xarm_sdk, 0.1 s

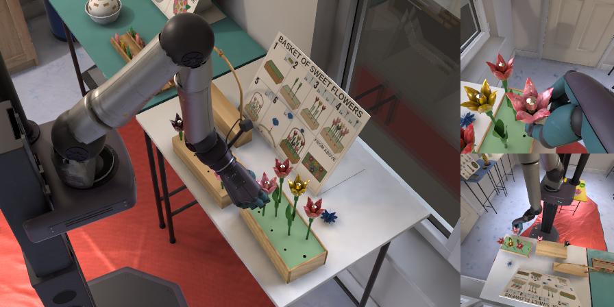R 445 -146 1025, 51 1 -86, 1 -100 0, 2, tips 15 33 125, 16 57 126, 6 44 71, -10 40 63, -21 39 57. Base. Camera 10 -904 2284, 26 57 -78, 91 -41 0
arm.set_servo_cartesian([444.7, -145.9, 1024.9, -179.8, -30.9, 0.5])
arm.set_gripper_position(18)
arm.move_thumb(14.8, 33.3, 124.6)
arm.move_index(15.9, 57.0, 125.7)
arm.move_middle(6.2, 43.6, 71.0)
arm.move_ring(-10.3, 40.3, 63.0)
arm.move_little(-21.3, 39.3, 57.0)
base.move(0.0, 0.0, 0.0)

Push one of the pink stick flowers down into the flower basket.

arm.set_servo_cartesian([455.8, -204.6, 999.5, -180.0, -30.9, 0.4])
arm.set_gripper_position(0)
arm.move_thumb(15.0, 36.5, 123.8)
arm.move_index(16.0, 53.5, 124.6)
arm.move_middle(6.2, 43.5, 70.7)
arm.move_ring(-10.0, 40.2, 63.0)
arm.move_little(-20.5, 39.2, 57.7)
base.move(-0.1, 0.0, 0.0)
